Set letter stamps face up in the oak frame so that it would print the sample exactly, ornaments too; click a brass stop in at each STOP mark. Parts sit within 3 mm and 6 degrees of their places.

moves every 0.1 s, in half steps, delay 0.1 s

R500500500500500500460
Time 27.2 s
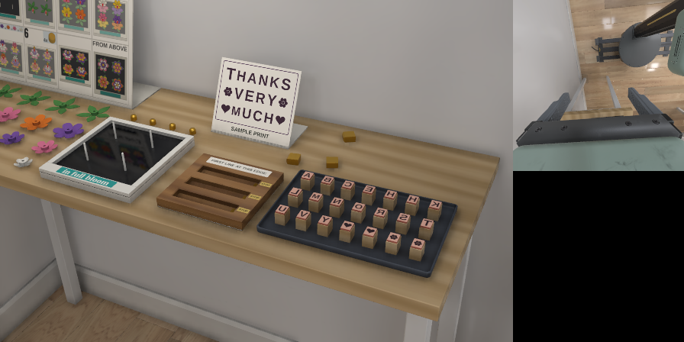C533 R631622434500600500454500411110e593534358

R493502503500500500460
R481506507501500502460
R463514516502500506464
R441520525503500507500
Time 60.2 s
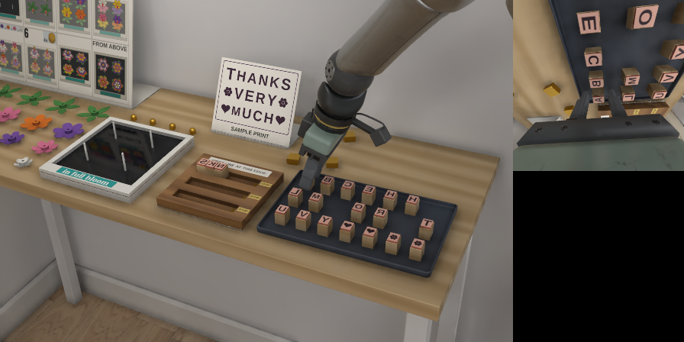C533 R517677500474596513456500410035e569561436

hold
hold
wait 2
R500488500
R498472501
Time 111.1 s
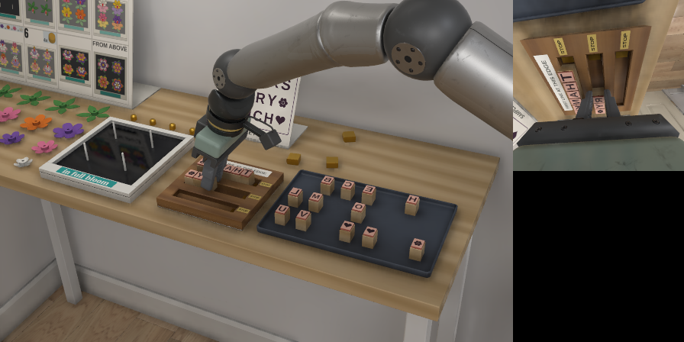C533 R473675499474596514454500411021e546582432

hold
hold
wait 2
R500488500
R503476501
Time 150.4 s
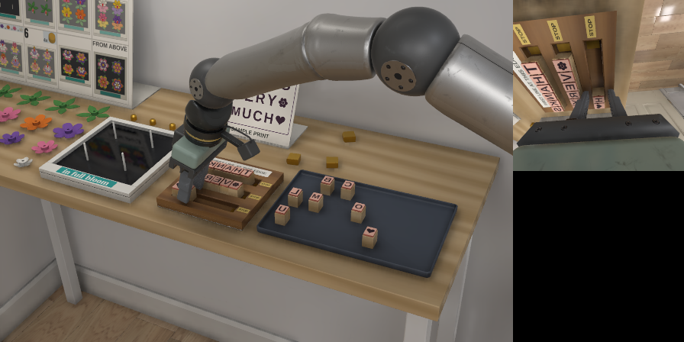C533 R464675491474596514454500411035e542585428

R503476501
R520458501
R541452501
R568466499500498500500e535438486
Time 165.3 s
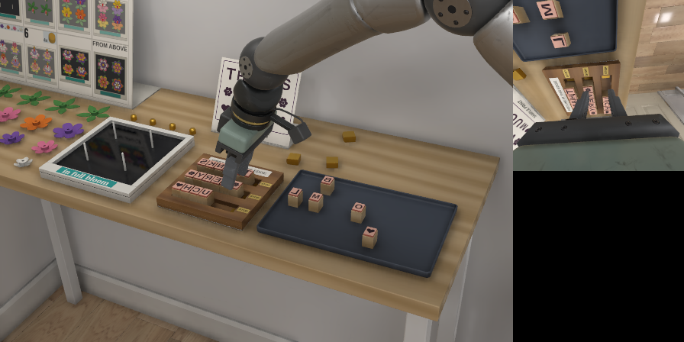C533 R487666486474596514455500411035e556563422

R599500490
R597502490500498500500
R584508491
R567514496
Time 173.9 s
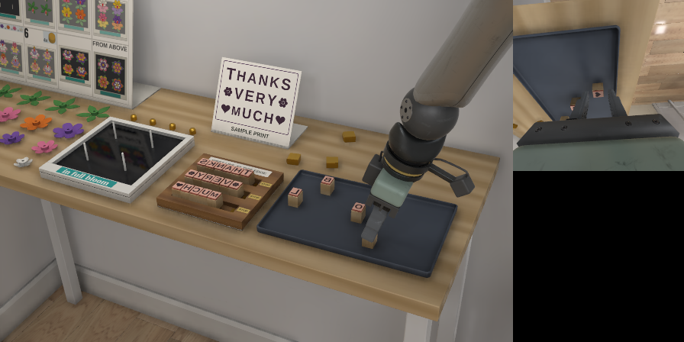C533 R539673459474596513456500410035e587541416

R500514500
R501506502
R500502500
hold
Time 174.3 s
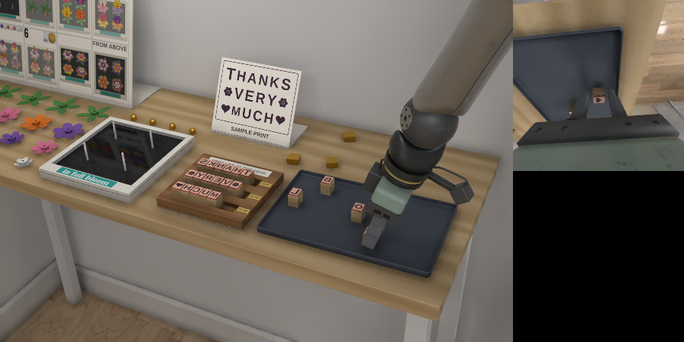C533 R539677459474596513456500410035e586542419

R500500500499500498465
hold
R500500500500500500500
hold
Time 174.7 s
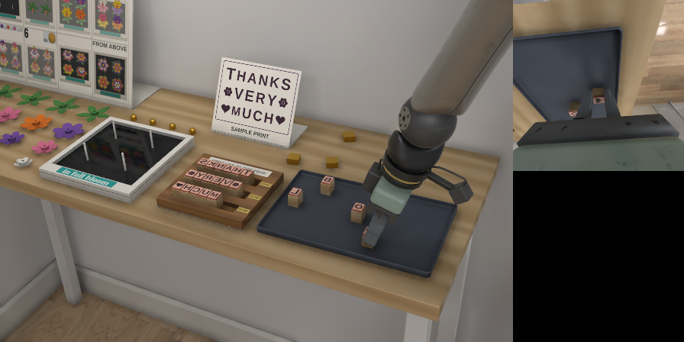C533 R539677459474596513456500410021e586542419

hold
hold
R500490500
R498474501
R493454503
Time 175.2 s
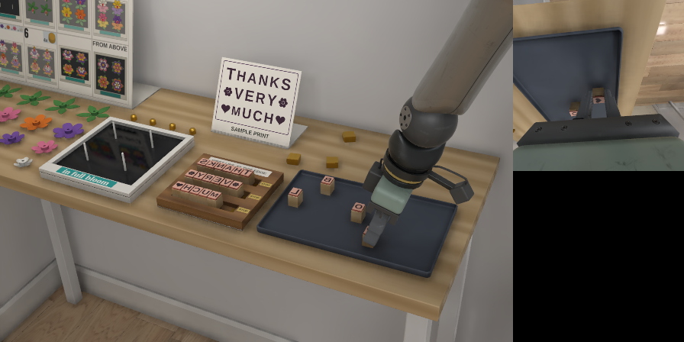C533 R539676459474596513456500410021e586542418

R479442508
R450456521e480500471
R422482532e449518496
R407496538500502500500
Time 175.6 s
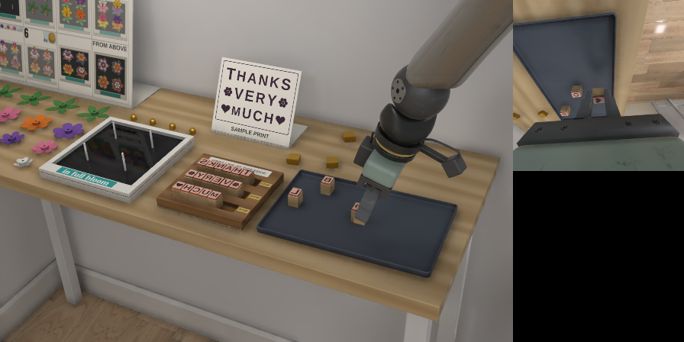C533 R533666461474596513456500410021e586540410

R408498540
R408500540
R408502540
R407500538
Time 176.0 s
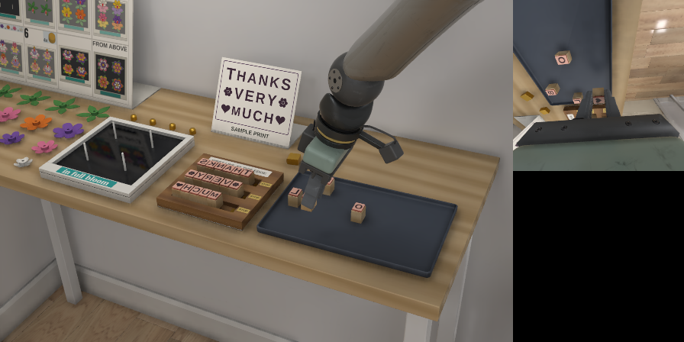C533 R513665470475596513455500411021e572547413

R409500537501502502500
R409500537
R413504536
R430516529
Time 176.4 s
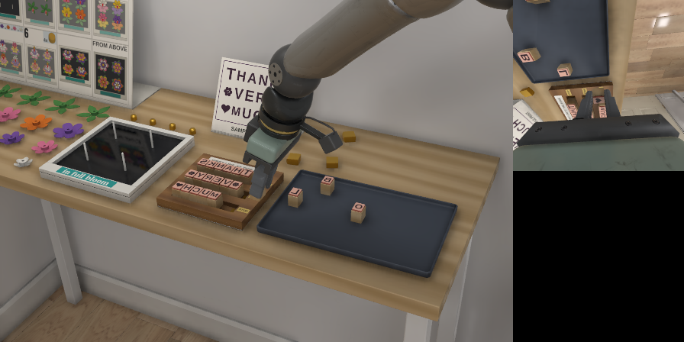C533 R495665477475596513454500411021e559558417

R450528521
R476528511
R493522503
R500512500
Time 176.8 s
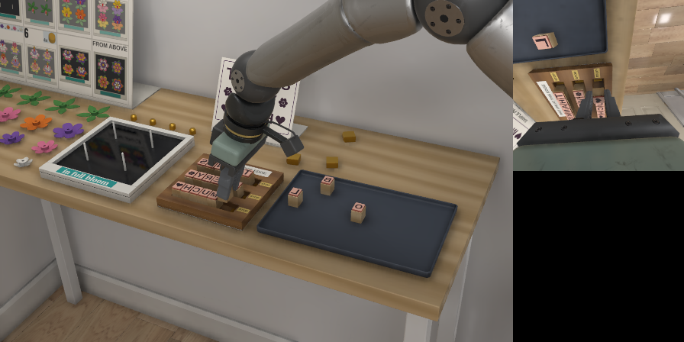C533 R481670483474596513454500411021e552567421

hold
hold
R500500500
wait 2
R500504500
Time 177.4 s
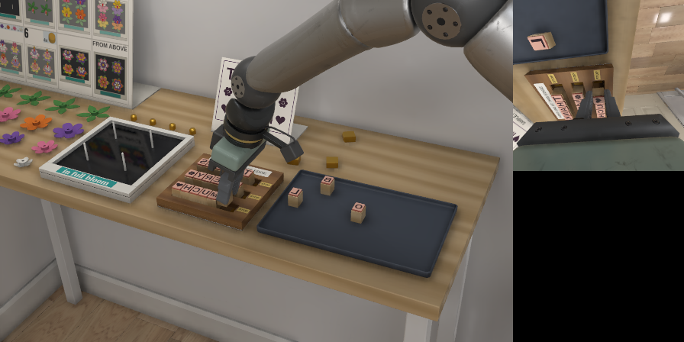C533 R481672483474596513454500411021e551568422

R500510500
R500514500
R500514500
R500510500
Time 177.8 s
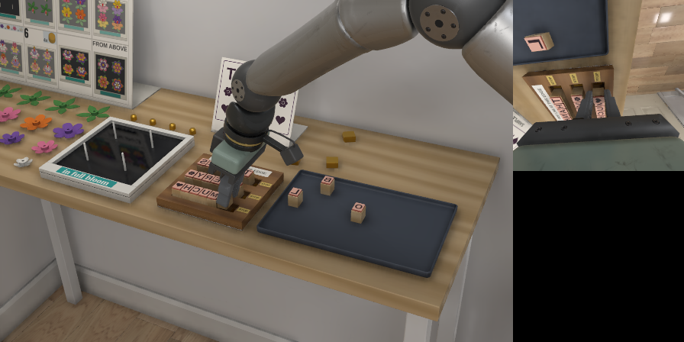C533 R481674483474596513454500411021e551569422

R500506500
R498504501
R496504501
hold
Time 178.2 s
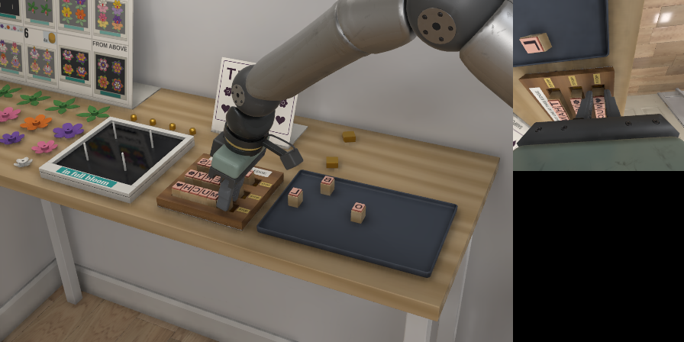C533 R480675483474596513454500411021e550570423

hold
R500500500500502500514
hold
hold
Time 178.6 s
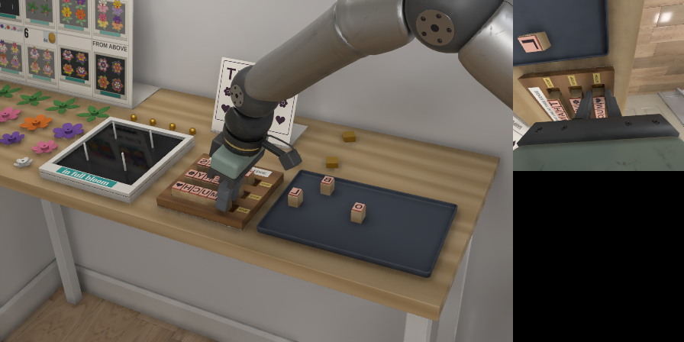C533 R480675483474596513454500411035e550570422

hold
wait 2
R502488499
R504474499500498500509e504488488
R509456501500494496500
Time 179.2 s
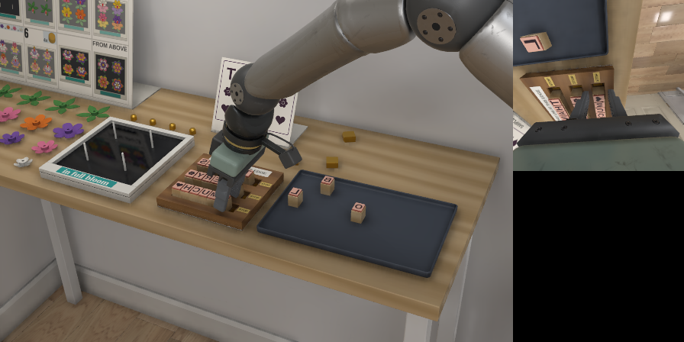C533 R480673483474596513454500411037e550569422

R514446503501488491500
R523462510499478487500
R529490514500472483500
R527502515500470483500
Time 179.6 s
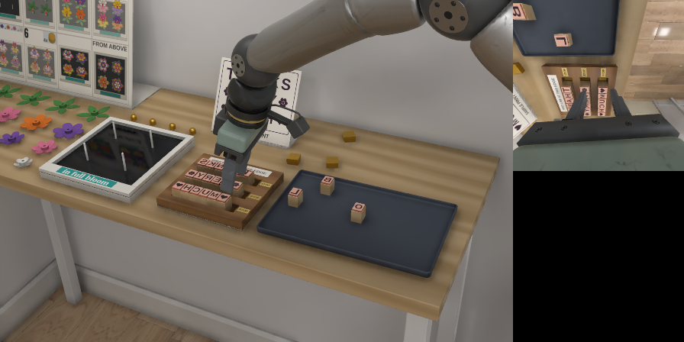C533 R485665485480597511465503406044e553566421

R527500515500468483500
R531500518499470481500
R530502516499470481500
R530502516501468480500
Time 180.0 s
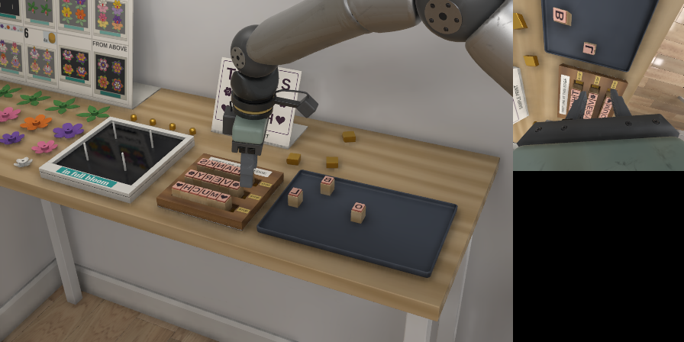C533 R491665488492599507489506401044e553568425

R530500516502468482500
R530500516500470483500
R531500518499470481500
R529502519499470481500
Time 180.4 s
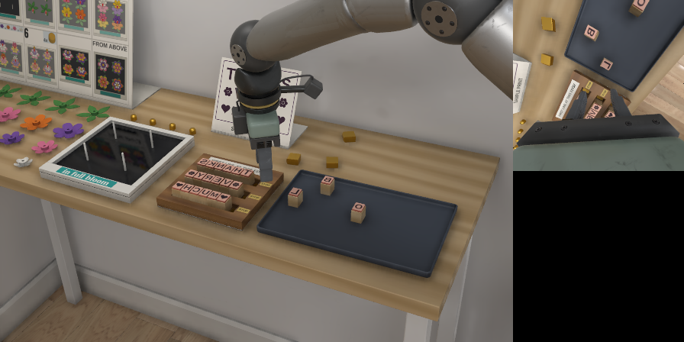C533 R498665492504600507515506401044e553570428

R528500517502470482500
R531498518502468482500
R529498519501468480500
R529500521504470481500
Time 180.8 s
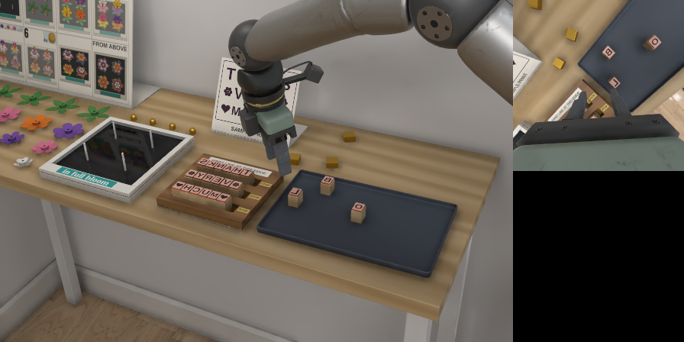C533 R504665496516598510539503408044e552572430

R529500521507470484500
R528498521511470489500
R526498522515468490500
R526498522515468490500
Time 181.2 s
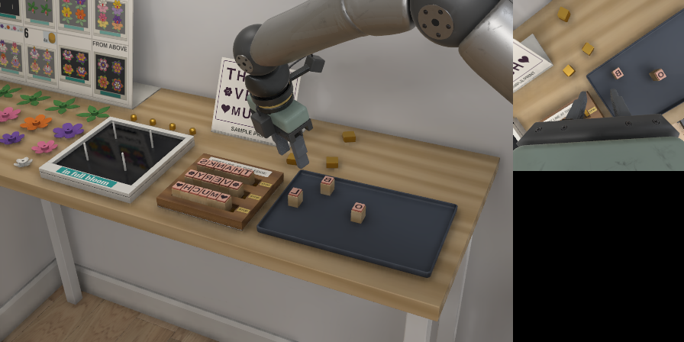C533 R511665501523595521560503420044e552571429

R524496523515470490500
R526498522515470490500
R523498521515468490500
R523498521515468490500
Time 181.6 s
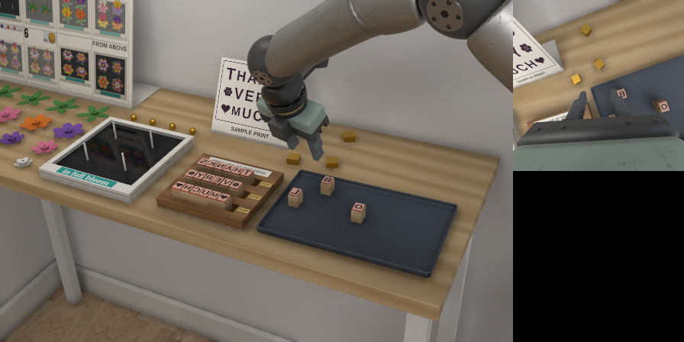C533 R516664506523590538578506438044e554567425

R524498523515470490500
R524496523516470492500
R523496521516470492500e495490472
R523498521515468490500e494494472
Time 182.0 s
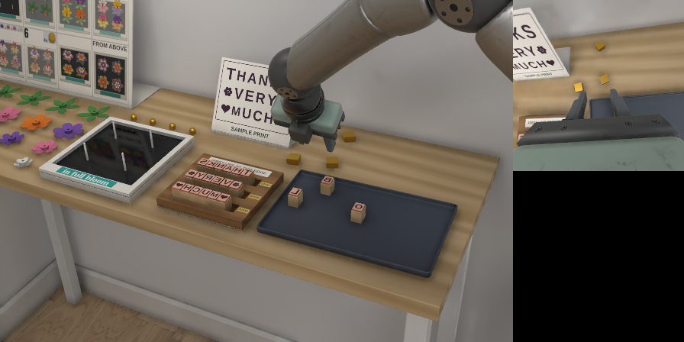C533 R522664511518583553591506459044e555564421

R523498521517468489500
R524498523517470489500
R521504520515472490500
R516528513510478494500
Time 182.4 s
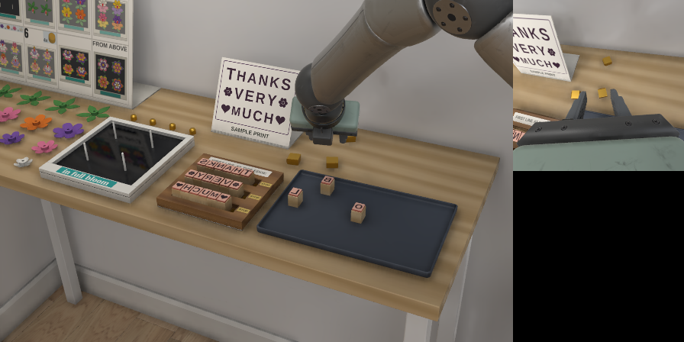C533 R527664516510574566598502482044e553563415

R509548507507486495500
R504544505
R501528502
R502514499
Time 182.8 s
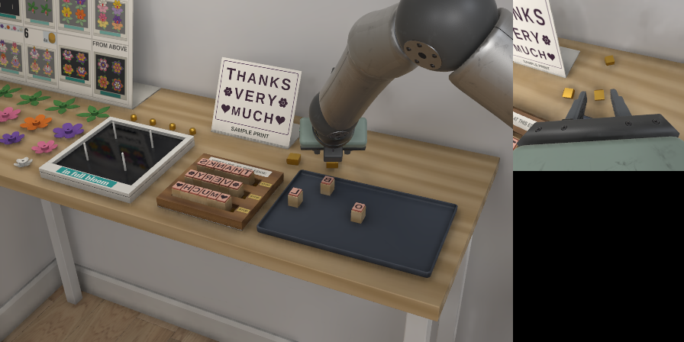C533 R529672518507571570600499491044e545570412

hold
hold
hold
hold
R501514502
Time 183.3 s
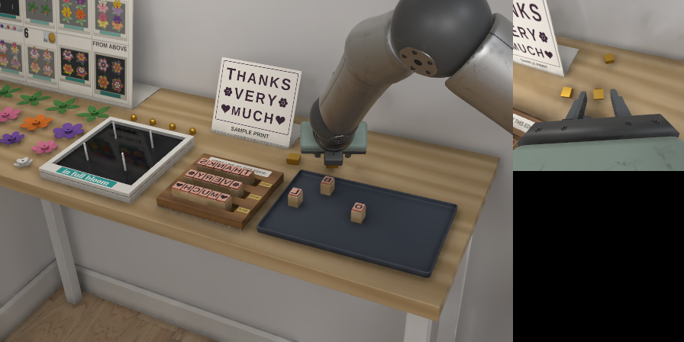C533 R529673518507571570600499491044e544572411

R501526502
R499528503501498502500
R500522500
R502516499500500500500
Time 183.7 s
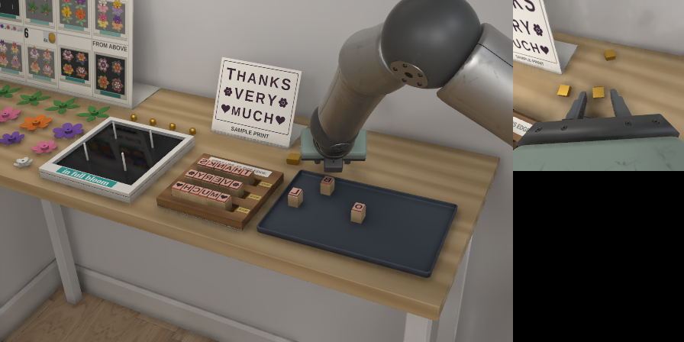C533 R529678518506571570600500492044e541575411

hold
hold
R500500500500500500460
R500500500500500500460
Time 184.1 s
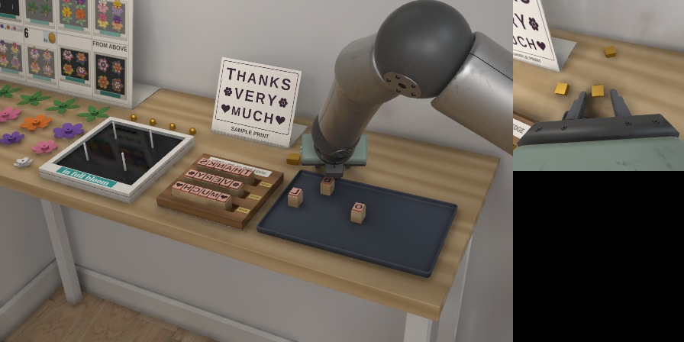C533 R529680518506571571600500492044e540577411

R500500500500500500460
R500500500500500500490
R500500500500500500490
R500500500500500500490
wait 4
R500488500
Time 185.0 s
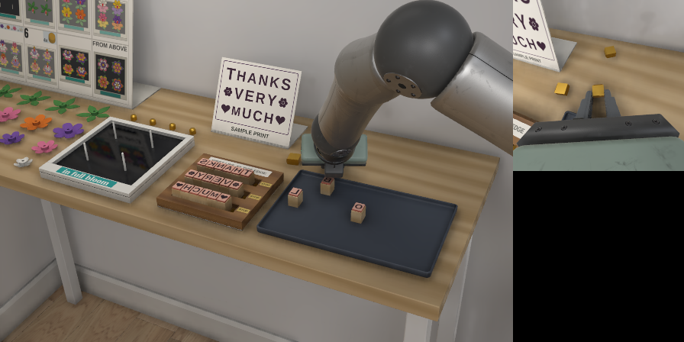C533 R529680518506571571600500492021e540577411

R500472500
R500446500
R500428500498502501500
R496438495491512505500
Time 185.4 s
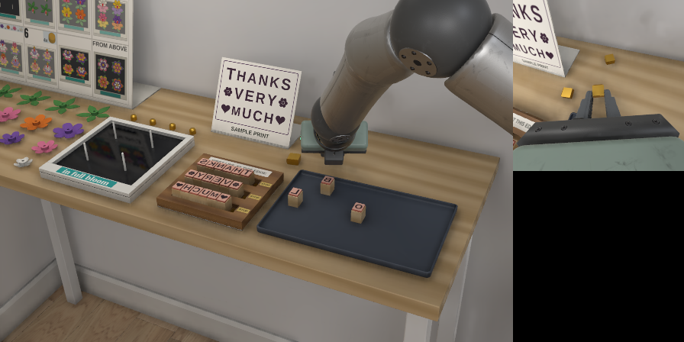C533 R529671518506571570600500492021e544572411

R490460491485522510500
R486482491481526512500
R485496489479526512500
R484502487479526512500
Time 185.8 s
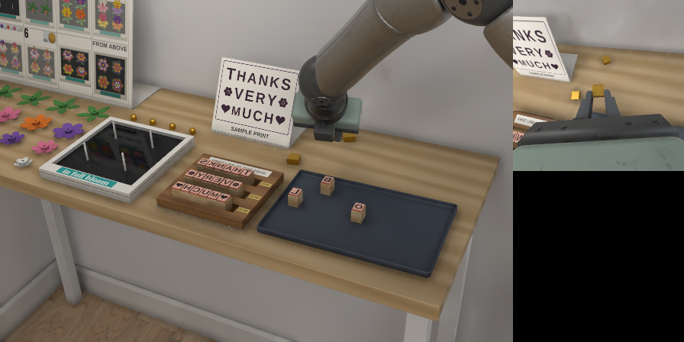C533 R526663516511579560597506475021e556561419

R486502486480526514500
R486502486480528514500
R485502489479528512500
R484502487479528512500
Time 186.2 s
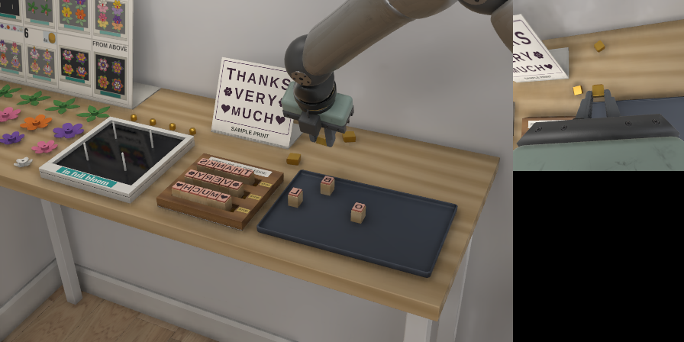C533 R523664513513589544588510454021e561561426

R484502487480528514500
R484500487480526514500
R484502487480526514500
R484500487480528514500
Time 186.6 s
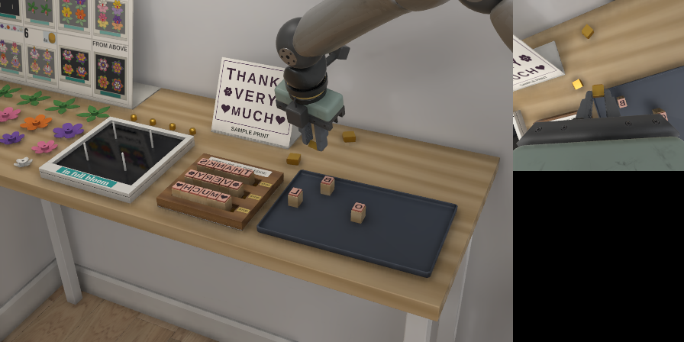C533 R520664510511596527575509435021e563563432

R482500488479528512500
R482500488479526512500
R482500486480526514500
R480498488482528515500
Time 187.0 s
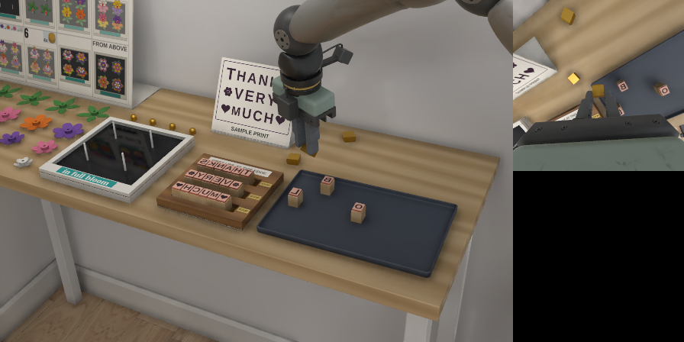C533 R516664507505599509559504419021e564566438

R479498489485528517500
R479500491491528521500
R480498493497528525500
R480496493499528524500
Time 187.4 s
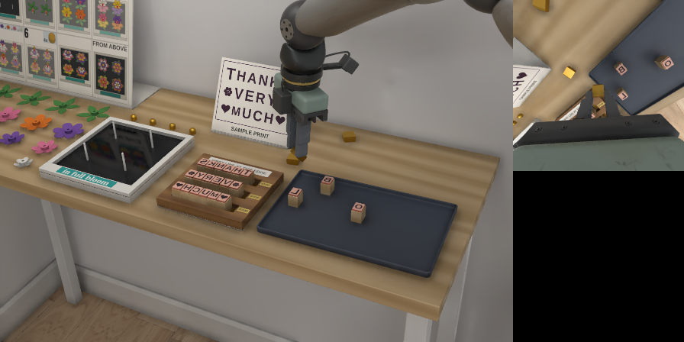C533 R511664504492600500539504408021e567566441

R478496493500526523500
R480498493500526523500
R481496495499528524500
R478496493499528524500
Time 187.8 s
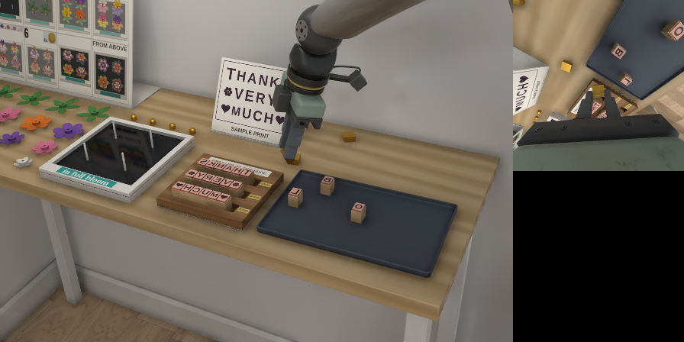C533 R507663503476597503521508403021e571562440

R478496493501526525500e514482492
R481496495501526525500
R481496495499528524500
R481496496499528524500
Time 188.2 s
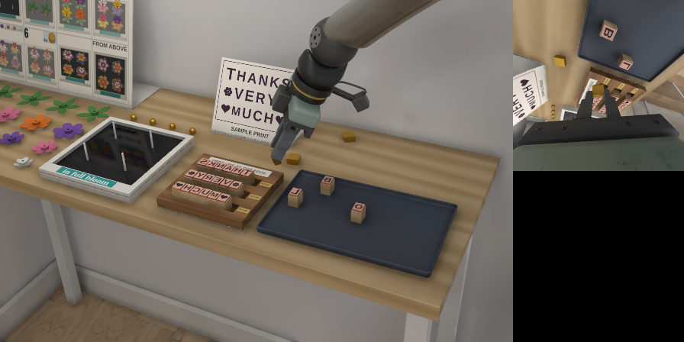C533 R502662502457590511495510401021e575558439

R481496495500526523500
R481494495500526523500
R479494495499528526500
R481496496499526526500
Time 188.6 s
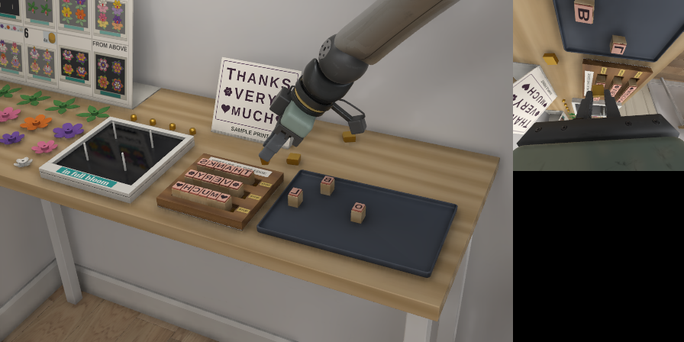C533 R497661500445581521472506404021e580556440

R484504498500526522500
R487524499500520517500
R490546497501512513500
R496540501
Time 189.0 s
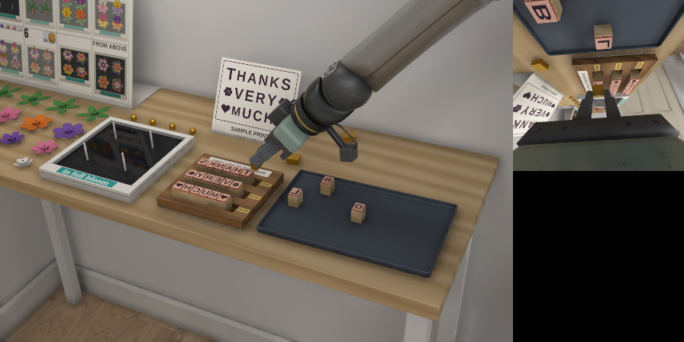C533 R494665500438572531456501410021e590561451

R497524499499502503500
R499514498
R500508500
hold
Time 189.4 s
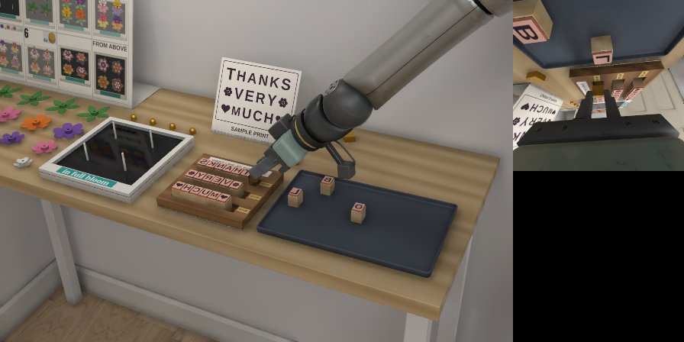C533 R494670500437571532454500411021e595568460

hold
hold
R498502501
R496506501
R496510501
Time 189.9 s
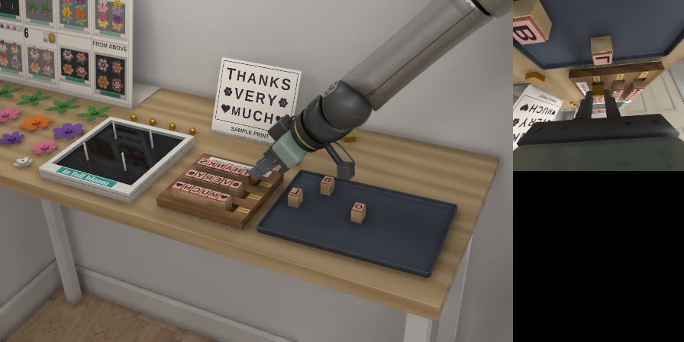C533 R493671500437571532454499411021e594569460

R498512501
R500512500
R500512500
R500512500
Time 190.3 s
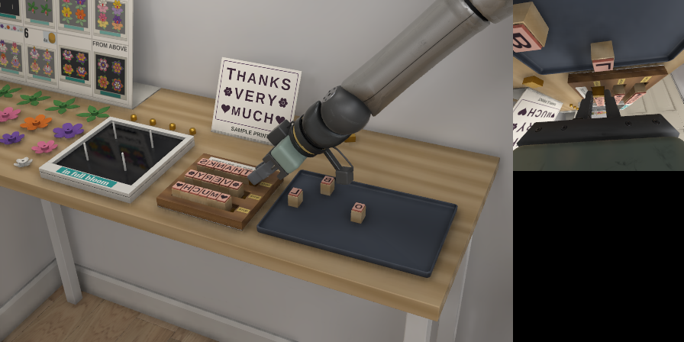C533 R493674500437571532454500411021e594571462

R500514500
R500518500500500500500
R500520500
hold
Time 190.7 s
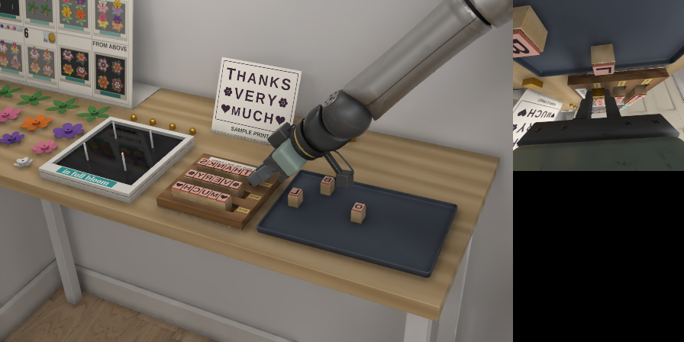C533 R493674500436570533454500411021e595573464

R498516501
hold
hold
R500510500
R500504500499500496514
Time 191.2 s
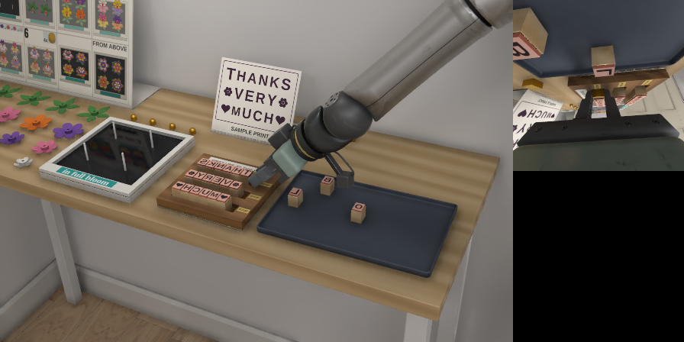C533 R493674500436570533454500411021e596574465

hold
hold
R500500500
hold
